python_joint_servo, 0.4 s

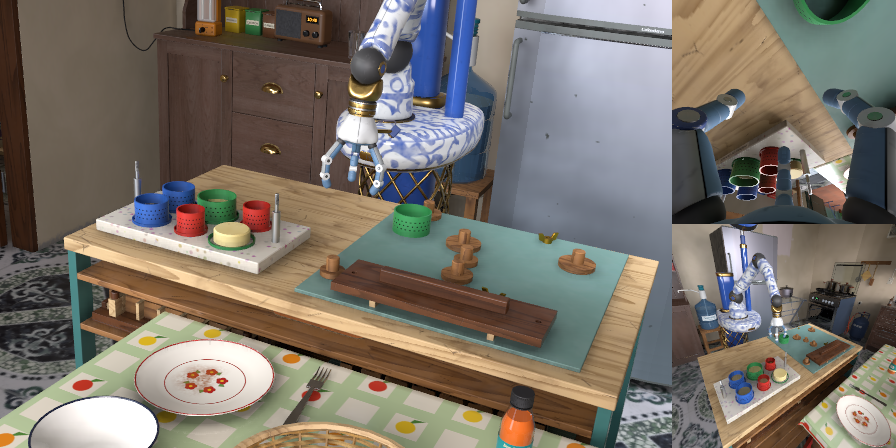R joints -44 34 -35 113 27 35 -30, 495 107 118, 11 -3 -99, 92 39 9, 97, tips 0 -57 147, 49 28 147, -49 29 146. Torso joints 567. Base. Camera 2034 784 698, -84 -39 -38, -44 90 6
arm.servo_j([-0.761, 0.599, -0.604, 1.968, 0.474, 0.615, -0.518])
arm.gripper.move(0.097)
arm.move_thumb(0.000, -0.057, 0.147)
arm.move_index(0.049, 0.028, 0.147)
arm.move_middle(-0.049, 0.029, 0.146)
torso.move(0.567)
base.move(0.000, 0.000, 0.000)

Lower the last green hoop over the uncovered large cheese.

arm.servo_j([-1.053, 0.605, -0.624, 2.044, 0.458, 0.531, -0.375])
arm.gripper.move(0.098)
arm.move_thumb(0.000, -0.056, 0.147)
arm.move_index(0.050, 0.029, 0.147)
arm.move_middle(-0.050, 0.029, 0.146)
